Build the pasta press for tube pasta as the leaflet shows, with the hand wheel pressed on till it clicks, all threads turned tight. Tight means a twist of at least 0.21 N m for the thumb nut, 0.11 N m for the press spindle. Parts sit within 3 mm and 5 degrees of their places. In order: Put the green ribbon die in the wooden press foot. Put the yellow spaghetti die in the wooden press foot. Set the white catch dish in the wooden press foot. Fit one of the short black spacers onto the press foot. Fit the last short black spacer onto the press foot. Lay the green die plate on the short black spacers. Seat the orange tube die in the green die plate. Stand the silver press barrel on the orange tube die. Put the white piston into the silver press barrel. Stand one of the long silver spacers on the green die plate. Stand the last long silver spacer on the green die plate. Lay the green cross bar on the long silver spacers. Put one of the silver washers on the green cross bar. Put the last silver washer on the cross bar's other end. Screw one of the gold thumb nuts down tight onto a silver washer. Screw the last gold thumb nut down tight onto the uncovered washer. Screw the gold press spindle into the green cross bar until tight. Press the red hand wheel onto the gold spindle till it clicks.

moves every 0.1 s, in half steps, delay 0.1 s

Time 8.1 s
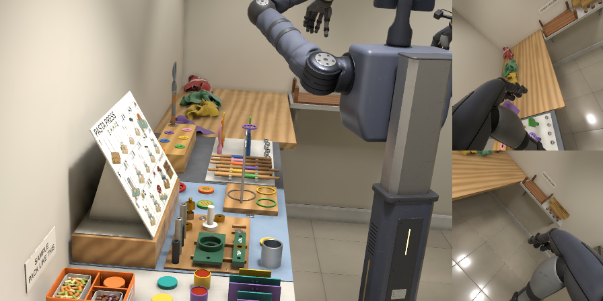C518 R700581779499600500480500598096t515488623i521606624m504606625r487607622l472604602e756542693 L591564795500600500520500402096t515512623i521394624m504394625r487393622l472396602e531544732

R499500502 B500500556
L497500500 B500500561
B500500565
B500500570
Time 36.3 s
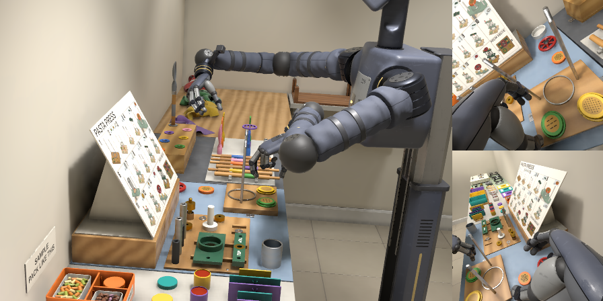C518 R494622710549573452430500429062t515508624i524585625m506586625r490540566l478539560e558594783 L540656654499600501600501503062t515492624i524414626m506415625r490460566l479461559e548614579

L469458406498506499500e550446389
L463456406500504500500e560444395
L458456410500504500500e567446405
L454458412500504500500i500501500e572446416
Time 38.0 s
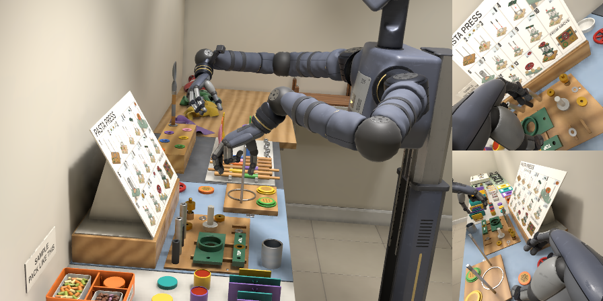C518 R494622710549573452430500429062t515508624i524585625m506586625r490540566l478539560e558594783 L513636604500600500600500494062t515492624i524415626m506415625r490460566l478461560e582590534

B519500525
B513500517
hold
hold
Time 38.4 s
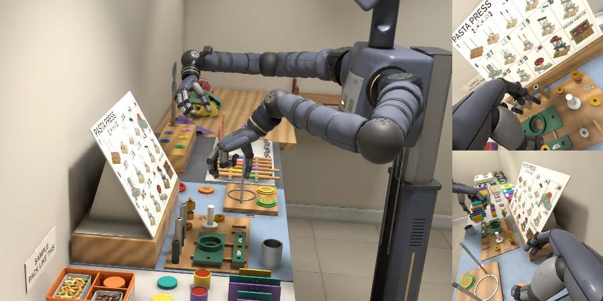C518 R483623701552573455434500425062t515508624i524585625m506586625r490540566l478539560e545594778 L509636596500600501600500500062t515492624i524415626m506415625r490460566l478461560e583590531

hold
hold
hold
hold
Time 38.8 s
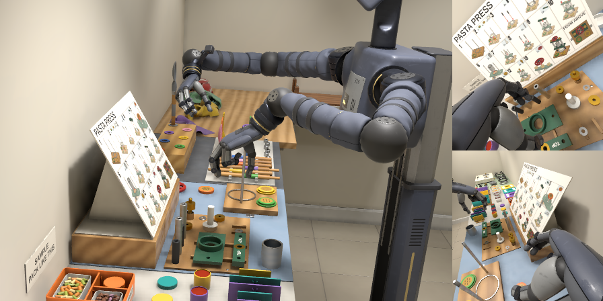C518 R485622702551573455434500425062t515508624i524585625m506586625r490540566l478539560e545594778 L511635597499600500600501500062t515492624i524415626m506415625r490460566l478461560e583590531

hold
hold
hold
R487510497502500501500t500498500i500502500m500502501 L505494516500504500500
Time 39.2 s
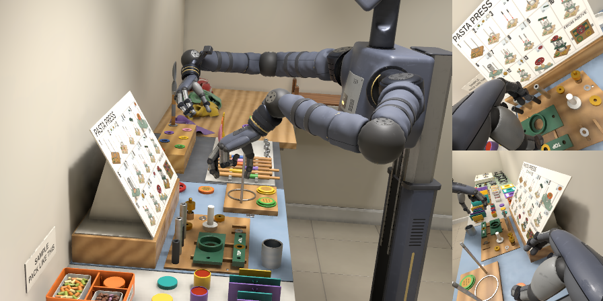C518 R485622702551573455434500425062t515508624i524585625m506586625r490540566l478539560e545594778 L510636597500600500600500500062t515492624i524415626m506415625r490460566l478461560e583590531

R470522492505502504500t500490500i500511500m500510501 L510492533500508500500
R459532488511506511500t500485500i500513500m500515500 L512498534498508499500
R450538487517508521500i500512500 L511508529498506499500
R444542485522508524500 L508508516500504500500
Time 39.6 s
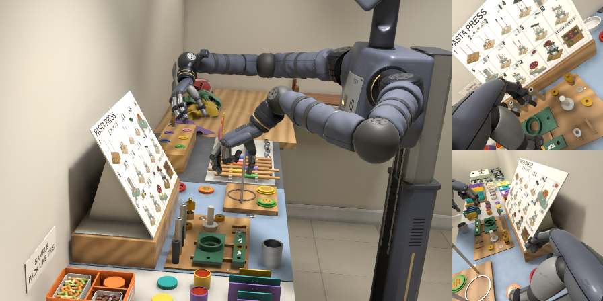C518 R479627700547577457433500426082t515498625i524595626m506595626r490540566l478539560e542595775 L512635602500600500600500495062t515492624i524415626m506415625r490460566l478461560e580590533

R442546481525510524500
R442548481525510524500 L500500500
R442550483525510524500e478498470
R442550483525510524500e477496467
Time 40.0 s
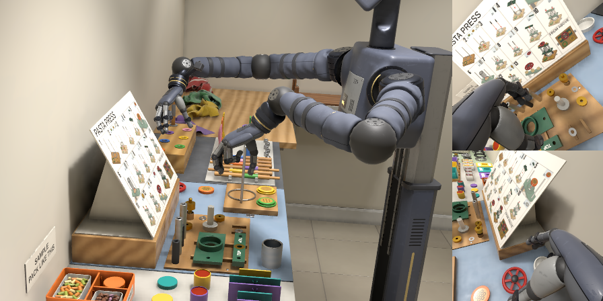C518 R466637697530590469428500431093t515493624i524601626m506601625r490540566l478539560e537596768 L513636604500600500600500494062t515492624i524415626m506415625r490460566l478461560e579591533

R442552483525510524500e474498462
R443554482526510522500
R446554481526512522500
R448558483527512521500
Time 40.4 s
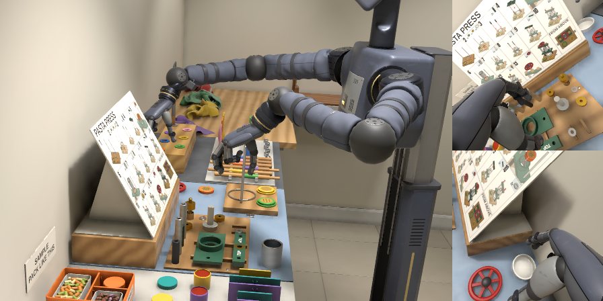C518 R452649694512598486423500436093t515493624i524601626m506601625r490540566l478539560e531596759 L513636605500600500600500494062t515492624i524415626m506415625r490460566l478461560e579591533

R449562484527510521500
R457562484527510521500
R467562487524508518500
R479552494514504511500
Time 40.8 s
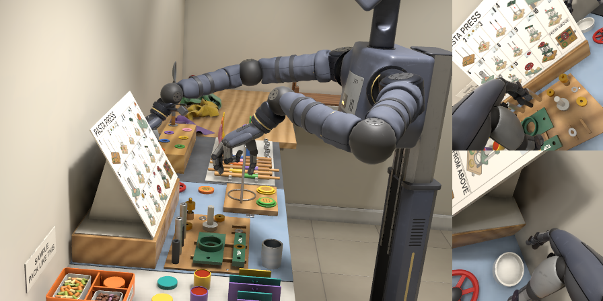C518 R441662691497600505418500442093t515493624i524601626m506601625r490540566l478539560e526598747 L513636605500600500600500494062t515492624i524415626m506415625r490460566l478461560e579591533

R491538498505502504500
R497522500
hold
hold
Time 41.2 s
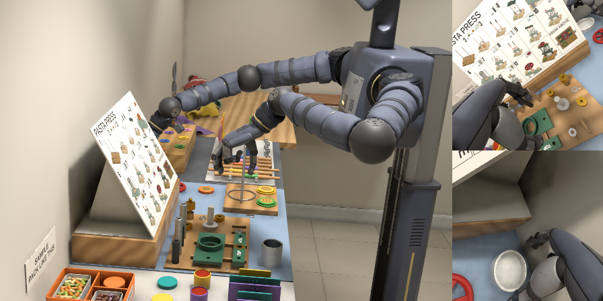C518 R437671690492599512417500444093t515493624i524601626m506601625r490540566l478539560e525602741 L512636605500600500600500494062t515492624i524415626m506415625r490460566l478461560e579591533

hold
R502512501
R502526501e500508493
R502536501e500512490
